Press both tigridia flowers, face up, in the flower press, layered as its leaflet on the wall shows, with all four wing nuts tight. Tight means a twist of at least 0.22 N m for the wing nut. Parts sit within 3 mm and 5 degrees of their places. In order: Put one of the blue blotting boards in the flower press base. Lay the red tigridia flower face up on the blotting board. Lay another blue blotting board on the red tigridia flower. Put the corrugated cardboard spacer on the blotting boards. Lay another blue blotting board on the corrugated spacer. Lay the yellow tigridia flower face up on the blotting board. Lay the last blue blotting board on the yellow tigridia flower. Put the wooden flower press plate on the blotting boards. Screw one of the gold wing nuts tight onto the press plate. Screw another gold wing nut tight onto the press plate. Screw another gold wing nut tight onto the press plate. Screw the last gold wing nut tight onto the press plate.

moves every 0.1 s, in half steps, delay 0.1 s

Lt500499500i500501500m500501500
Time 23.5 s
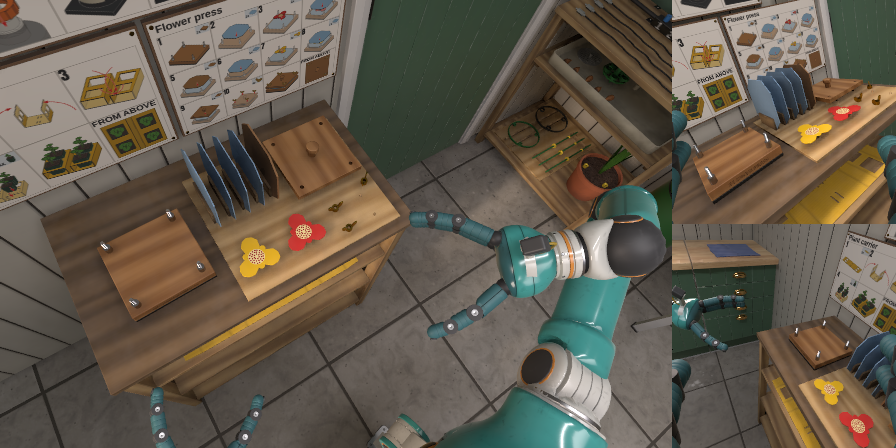C564 R542623294406533494489485598126t500425646i512574647m488574647e642651335 L469671258502507600595532496126t500575645i512426647m488426647e465701133

R511500503 L500500500505500511500t500491500i500509500m500509500e500488487
R528500510 L499502502512500528500t500488500i500512500m500512500e503484482
R544500514 L499502504519498549500t500489500i500511500m500511500
R551500516 L499500504525498563500t500492500i500511500m500511500
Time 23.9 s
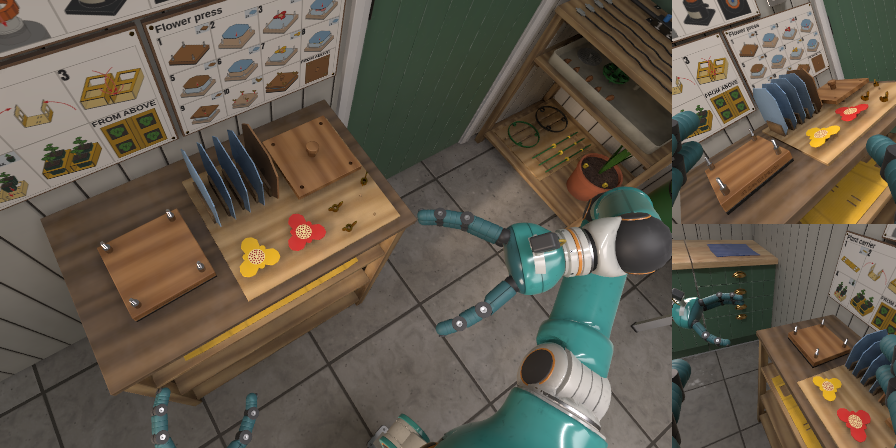C564 R548623296406533494489485598126t500425646i512574647m488574647e641657336 L469671258501498600586552500109t500564646i512438647m488438647e466700130

R546500515 L497500503533502574500t500493500i500511500m500511500
R538500514 L492500502535506583500t500494500i500511500m500511500
R523500508 L491500505534510586500t500494500i500511500m500511500
R509500503 L490496507534516584500t500494500i500511500m500511500e454428520
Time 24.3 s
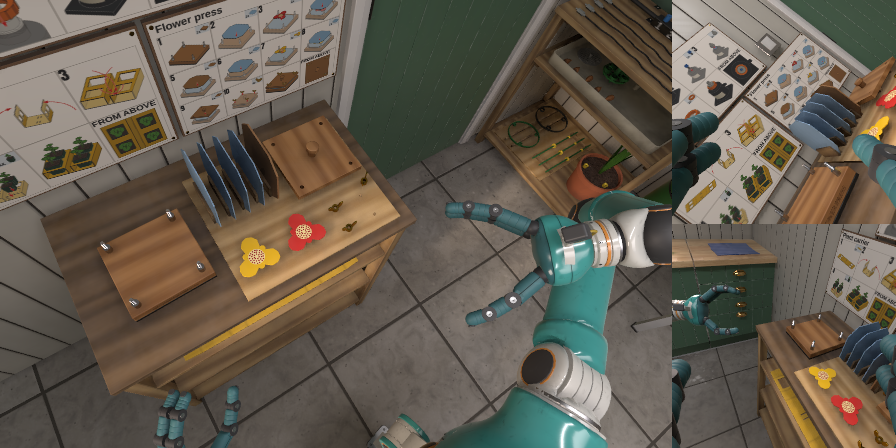C564 R556623299406533494489485598126t500425646i512574647m488574647e639664337 L467670259513476596541589517088t500556646i512450647m488450647e463690128

L488492508531520583500t500493500i500511500m500511500e454438535
L486488508527522584500t500492500i500511500m500511500e456444542
L485484507523524585500t500491500i500512500m500512500e460452548
R500500500 L485484507523524585500t500491500i500512500m500512500e464460548
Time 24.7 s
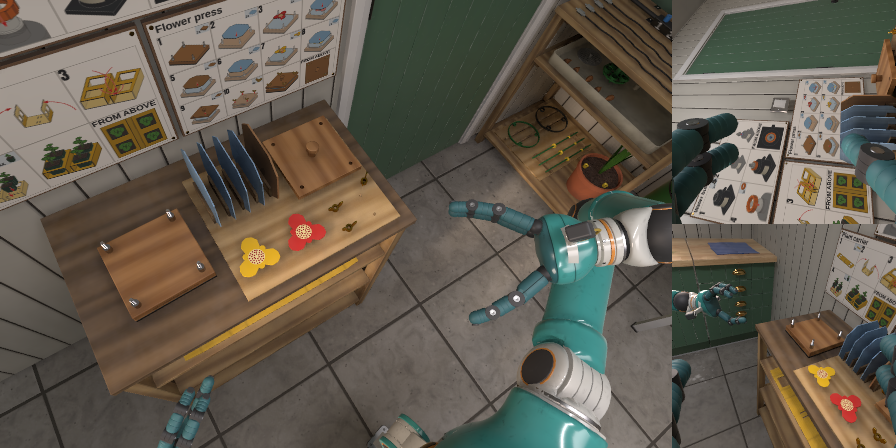C564 R556623299406533494489485598126t500425646i512574647m488574647e639664337 L465668260545475586485592536066t500547646i512464647m488464647e453678137

L485482507523524583500t500491500i500512500m500512500e468468553
L485480507521522584500t500490500i500513500m500513500
L485482507521522584500t500489500i500513500m500513500
L485482505521524584500t500488500i500511500m500511500
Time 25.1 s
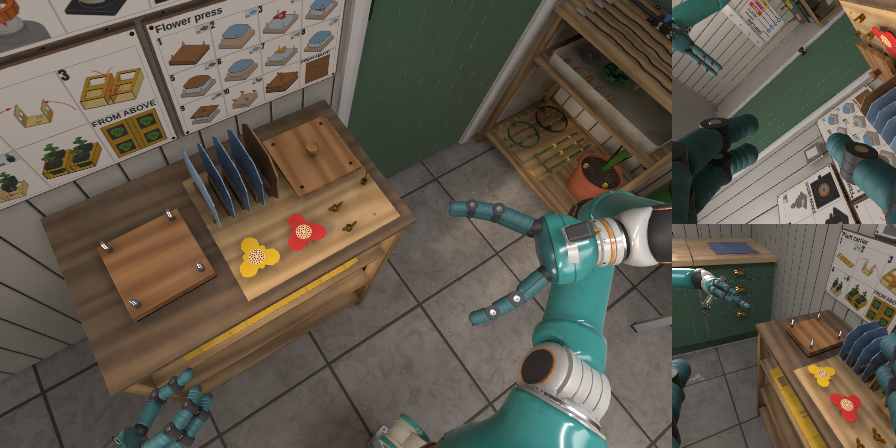C564 R556623299406533494489485598126t500425646i512574647m488574647e639664337 L462665261569498572442559556040t500535646i512478647m488478647e447671148

L485480505521526584500t500487499i500506499m500506499
L485480507521528584500t500487499i500504499m500504499
L483482507520530582500t500493500
L483482505518530582500t500494498i500507498m500507498
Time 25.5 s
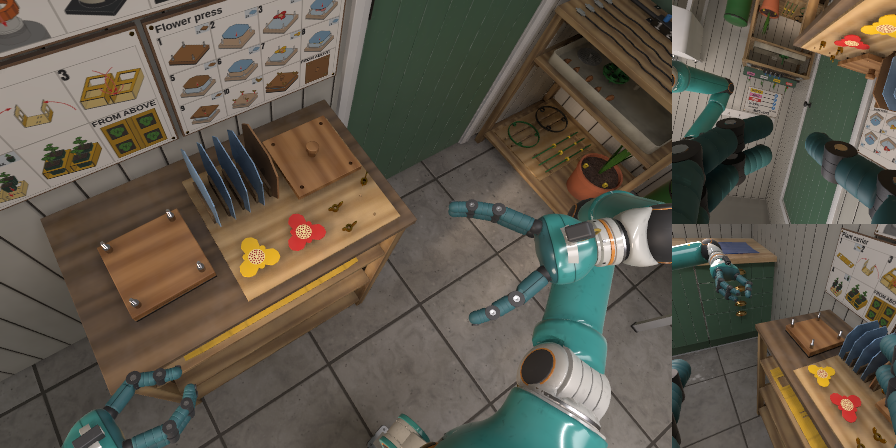C564 R556623299406533494489485598126t500425646i512574647m488574647e639664337 L458662261573534559435506576019t500521645i512485646m488485646e443664161

L483478505518532580500t500497500i500501500m500501500
L480476504516534581500t500495499i500502500m500502500
L480476504513536579500t500489497i500506498m500506498
L480474504513538579500t500499500i500499500m500499500
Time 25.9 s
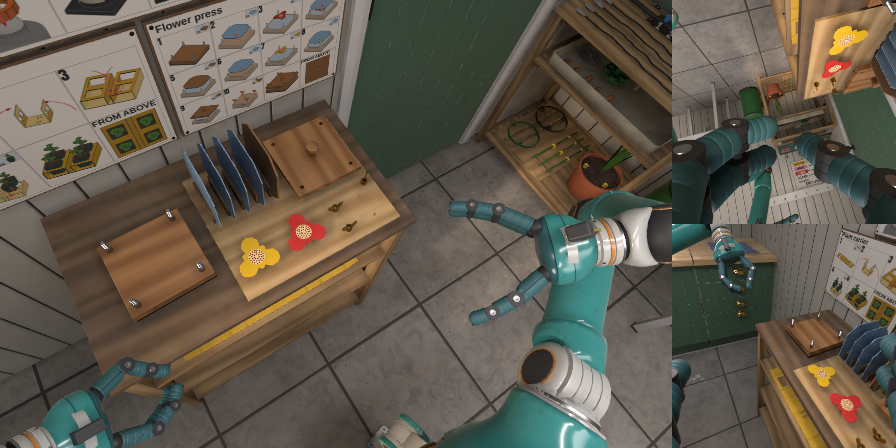C564 R556623299406533494489485598126t500425646i512574647m488574647e639664337 L453658262556568548468464588009t500515644i512489646m488489646e441655172

L480470504511540578500t500496499i500503499m500503499
L480468502509540579500t500504502i500495502m500495502
L482472501507536573500
L485476500504530563500
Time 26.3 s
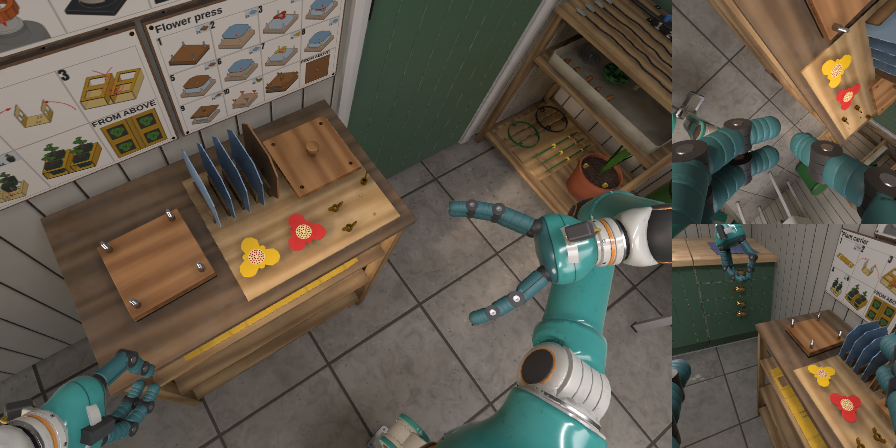C564 R556623299406533494489485598126t500425646i512574647m488574647e639664337 L448652262523588542520454586010t500515645i512487646m488487646e442645179

L487480500503526551500t500501501
L491486498504520541500
L493492498504512526500
hold
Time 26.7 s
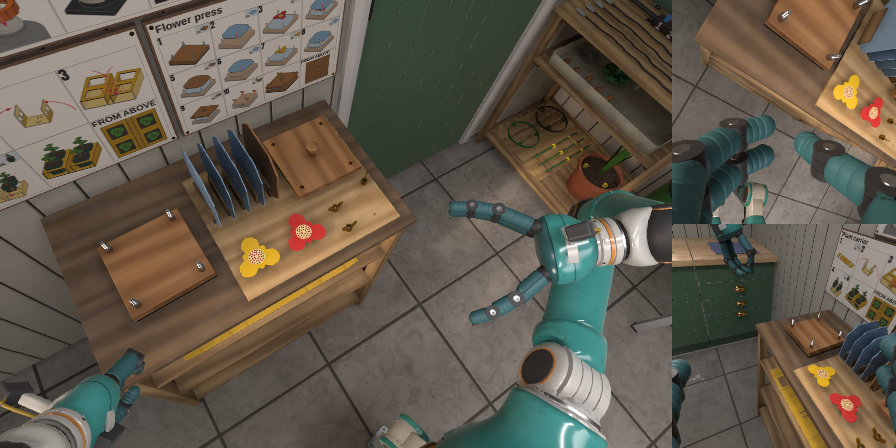C564 R556623299406533494489485598126t500425646i512574647m488574647e639664337 L445649262501591542547462580013t500516646i512486647m488486647e443642179

hold
L501500502500500500500
B503498498
B510493493
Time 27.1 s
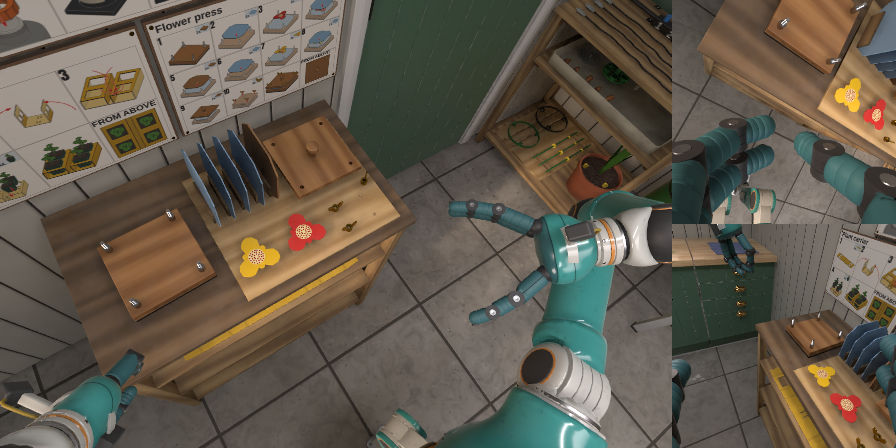C564 R556623299406533495489485598126t500425646i512574647m488574647e639664337 L445648262500590543547463580013t500516646i512486647m488486647e443642179

B520486486
B530480479
B538474473
B543470468
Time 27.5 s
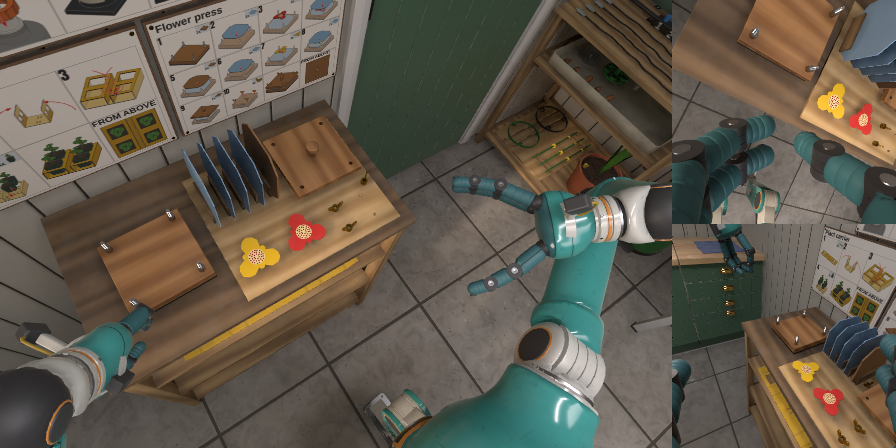C564 R559623315406533500495485599126t500425646i512574647m488574647e644664348 L445649285503590543552462577013t500516646i512486647m488486647e438642202

L501500502 B547467465
B549465464
B549465464
B547466466
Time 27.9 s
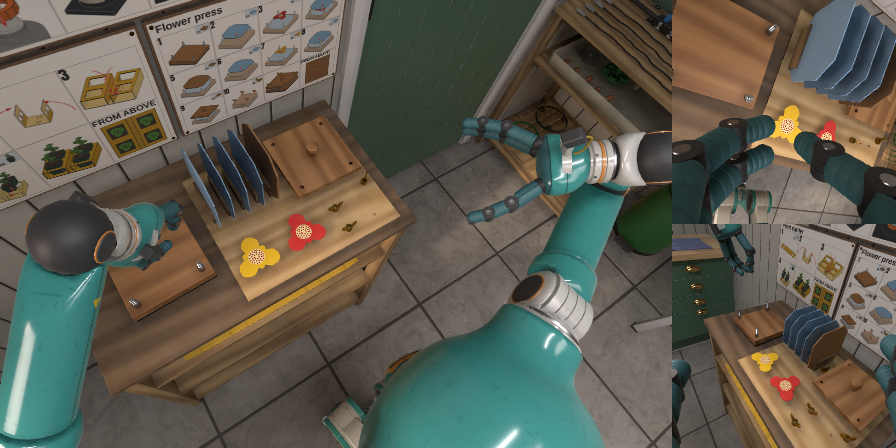C564 R566623343406533511506485599126t500425646i512574647m488574647e654664365 L450649325507591542560463571013t500516646i512486647m488486647e433642243

B543470469
B537474473
B530479478
B521485484
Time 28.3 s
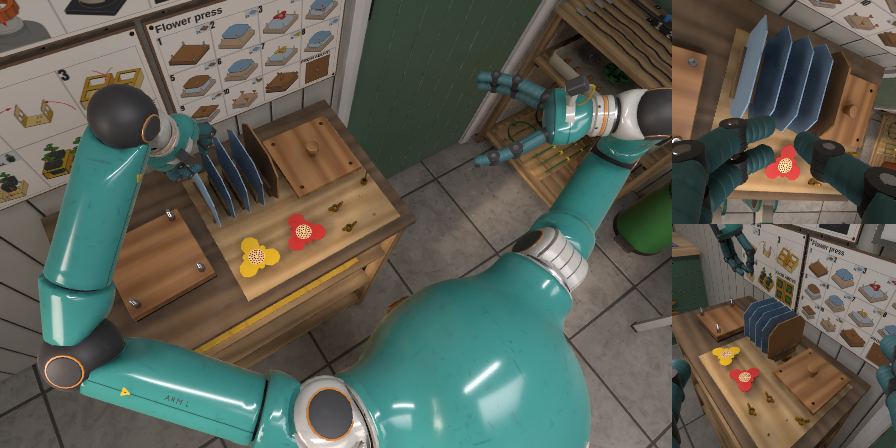C564 R573623364408533519514485598126t500425646i512574647m488574647e663664379 L456649356511591541566463565013t500516646i512486647m488486647e433642276

B512492491
hold
hold
hold
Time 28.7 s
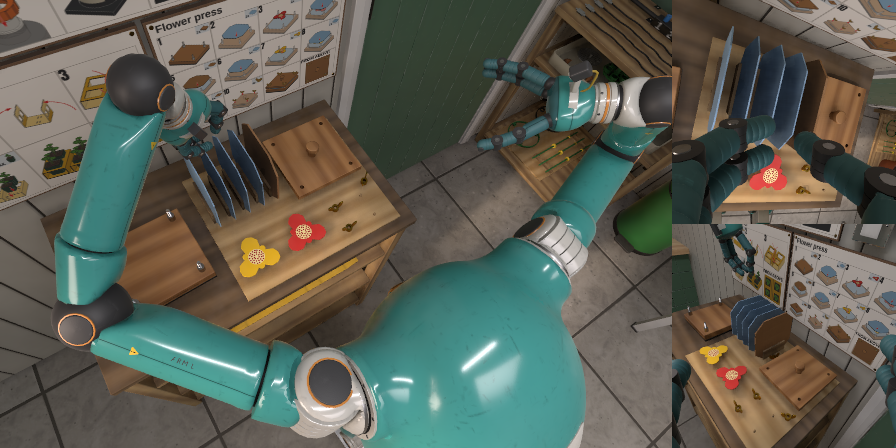C564 R575623367408533520516485598126t500425646i512574647m488574647e665664381 L457649361512591541567463564013t500516646i512486647m488486647e433642282

hold
hold
hold
hold
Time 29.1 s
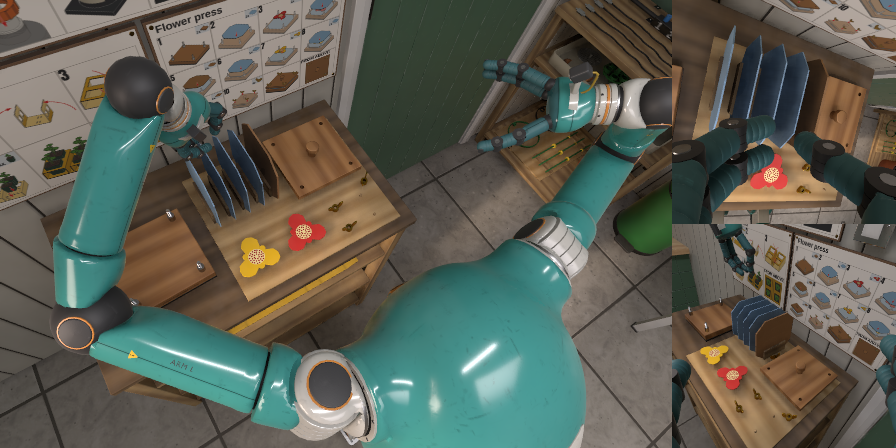C564 R575623367408533520516485598126t500425646i512574647m488574647e665664381 L458649361512591541567463564013t500516646i512486647m488486647e433642282

L490514501500502506500
L478532503496506516500
L470554505494512529500
L469570507491516538500
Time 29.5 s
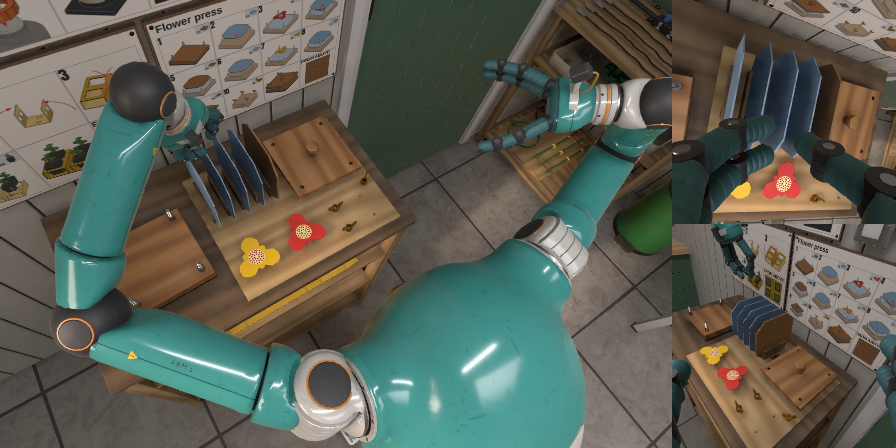C564 R575623367408533520516485598126t500425646i512574647m488574647e665664381 L453655362502592538574473561013t500516646i512486647m488486647e432643281

L475576507489516541500
L483570507490514536500
L490554507492510523500
L495536506494506514500
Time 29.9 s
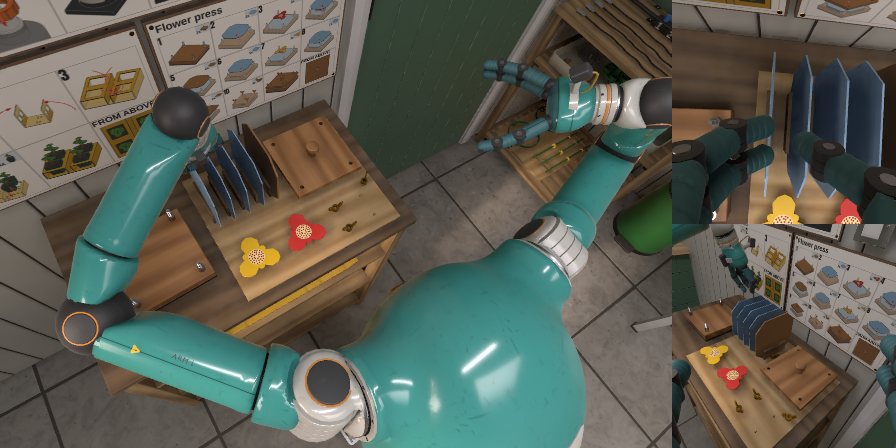C564 R575623367408533520516485598126t500425646i512574647m488574647e665664381 L448670363483593532584497554013t500516646i512486647m488486647e432647283

L499518502
L500506500
hold
hold
L489516499
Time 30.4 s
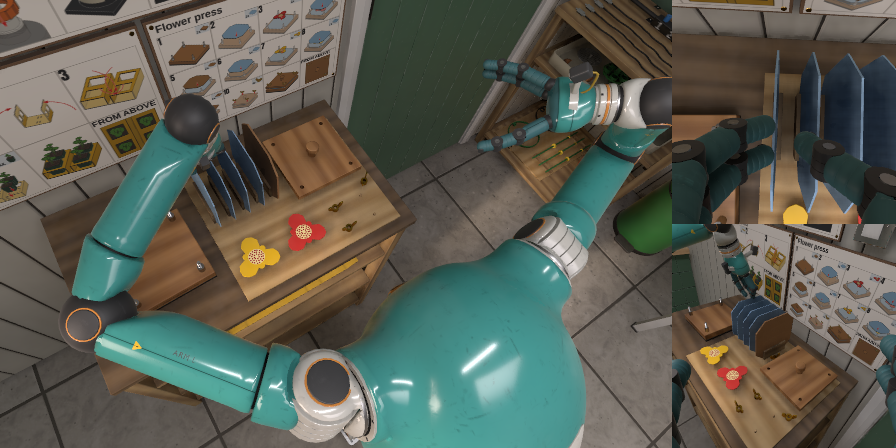C564 R575623367408533520516485598126t500425646i512574647m488574647e665664381 L448673364480593531585500553013t500516646i512486647m488486647e432648283

L481534499498498499500
L485536500
L494528502
L499514502
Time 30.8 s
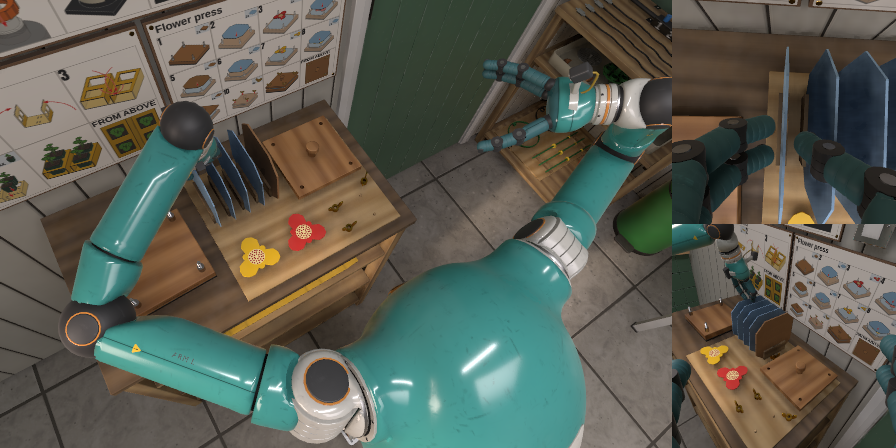C564 R575623367408533520516485598126t500425646i512574647m488574647e665664381 L445679363480593530584501554013t500516646i512486647m488486647e431651281

hold
hold
hold
Lt500494500i500505500m500505500
hold
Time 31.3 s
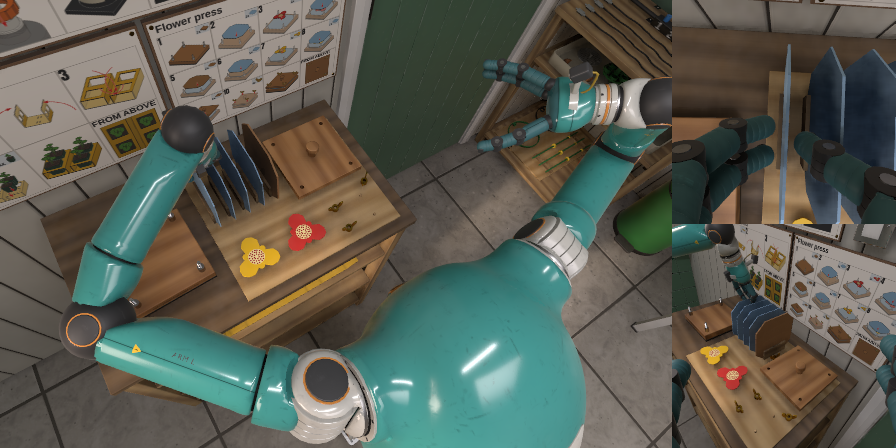C564 R575623367408533520516485598126t500425646i512574647m488574647e665664381 L445680364480593530584500554011t500515646i512486647m488486647e431651281

Lt500494500i500506500m500506500
Lt500494500i500506500m500506500
Lt500495500i500506500m500506500
Lt500495497i500504498m500504498
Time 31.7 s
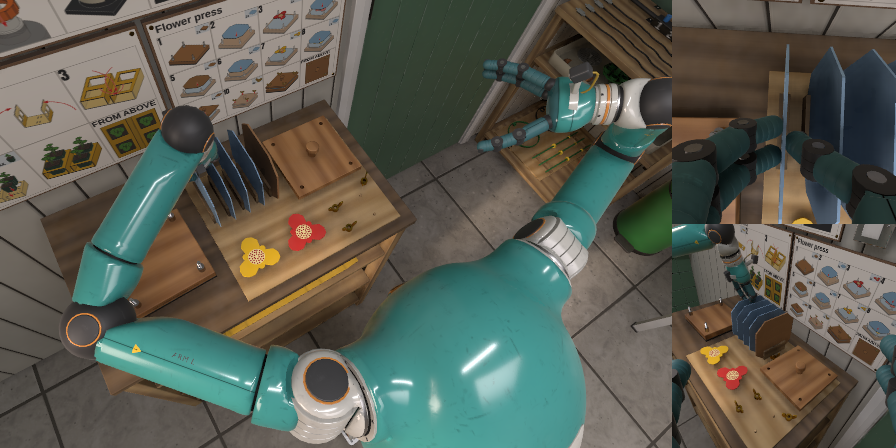C564 R575623367408533520516485598126t500425646i512574647m488574647e665664381 L445680364480593530584500554000t500509647i512493648m488493648e431651281

L500502500t500486492i500511494m500511494
Lt500477486i500517490m500517490
L500488500t500476485i500518490m500518490
L500466500
L501444498t500477486
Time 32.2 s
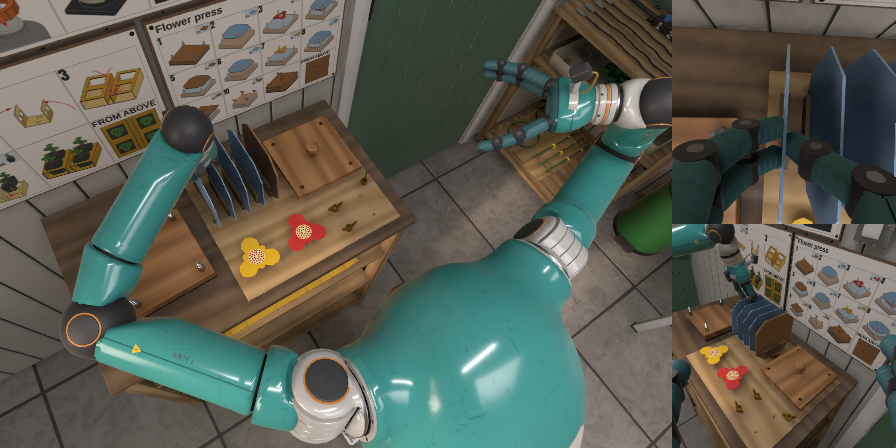C564 R575623367408533520516485598126t500425646i512574647m488574647e665664381 L445678364480593530584501554000t500507645i512494646m488494646e432650282

L505428494e509462510
L515430479e508446493
L532446453e502452470
L545458426e498458451
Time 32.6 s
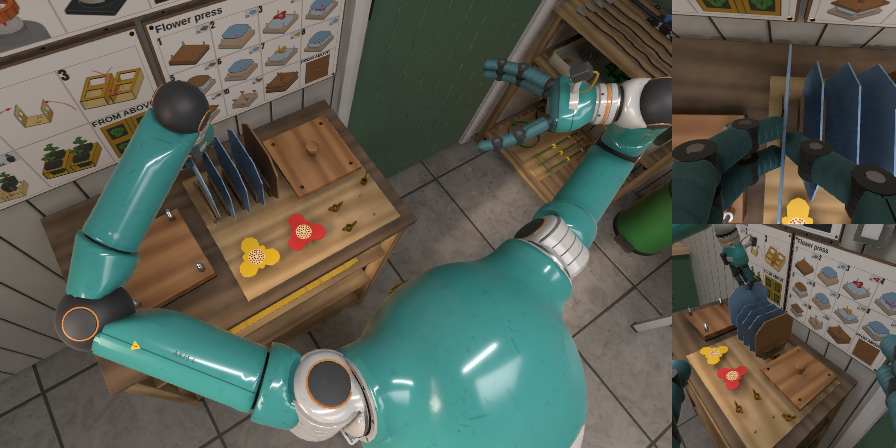C564 R575624367408533520516485598126t500425646i512574647m488574647e665664381 L448665360480593530584501554000t500507645i512494646m488494646e433641280

L555456412e500454444
L556460408e501466448
L547456415e505462448
L521458423501500496500e504470436
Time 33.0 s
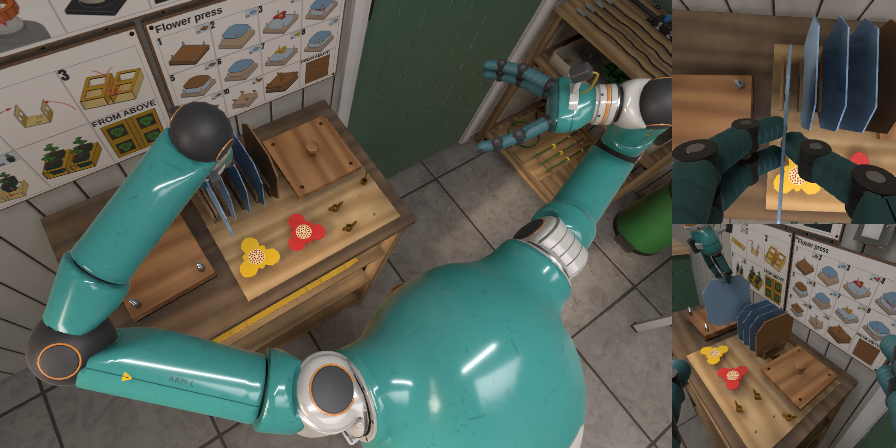C564 R575623367408533520516485598126t500425646i512574647m488574647e665664381 L459655341480593530584501554000t500507645i512494646m488494646e433632268

L486464431505498490500e500490416
L447482443511496486500
L419506451516494483500
L406524459518492478500
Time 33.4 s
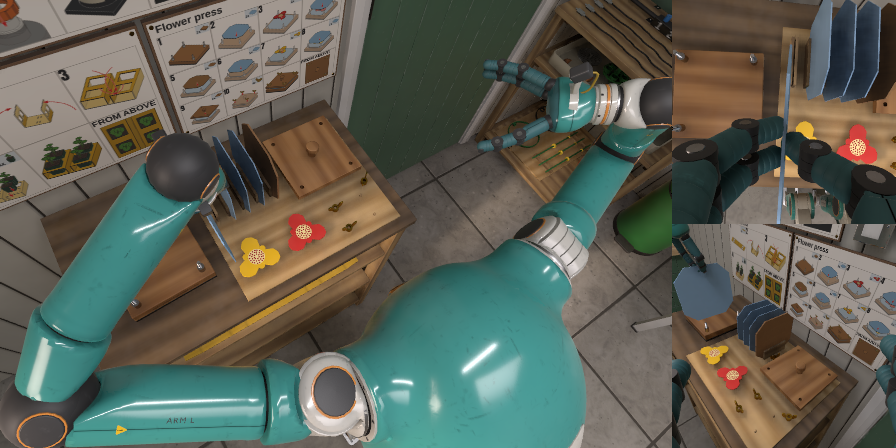C564 R575623367408533520516485598126t500425646i512574647m488574647e665664381 L454649328486592536583491555000t500507645i512494646m488494646e434633244

L405536468522492475500
L411544475523494472500
L418546477524496470500
L423550479526498467500
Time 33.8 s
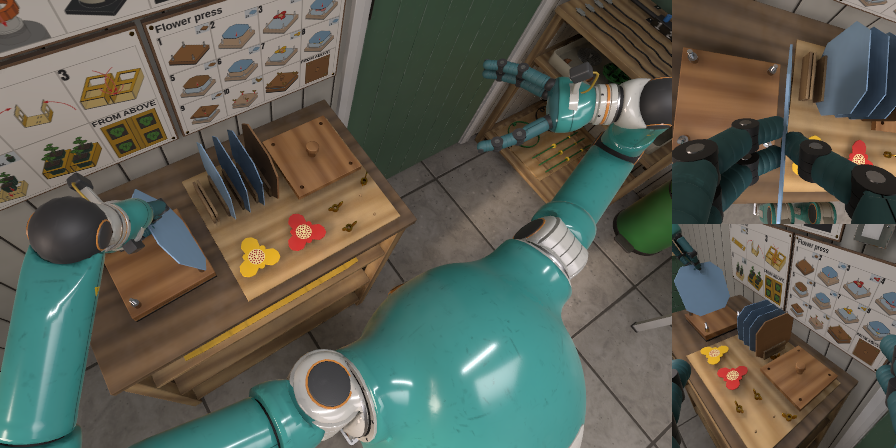C564 R575623367408533520516485598126t500425646i512574647m488574647e665664381 L434658321503586550575465556000t500507645i512494646m488494646e443633221

L425554481528498467500
L432558483525500465500
L440560487524504463500
L447566489524506463500
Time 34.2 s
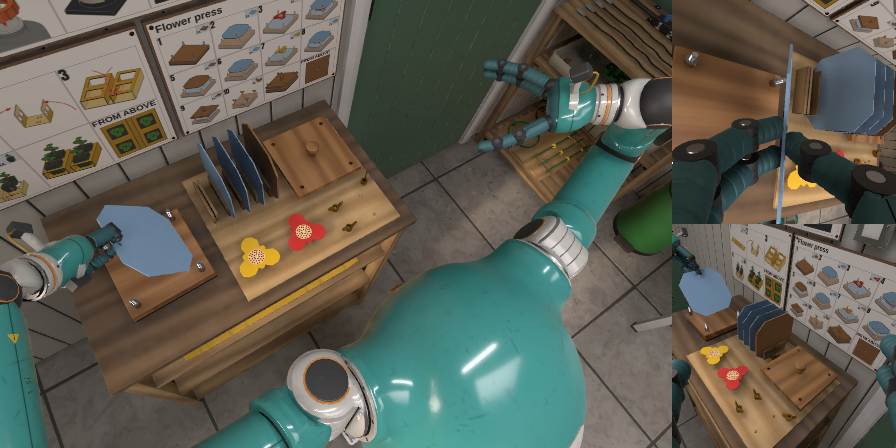C564 R575623367408533520516485598126t500425646i512574647m488574647e665664381 L419669317525571566561436546000t500507645i512494646m488494646e445634217

L453572491523506466500
L463574494522506468500
L474574497519506471500
L486566502514504477500
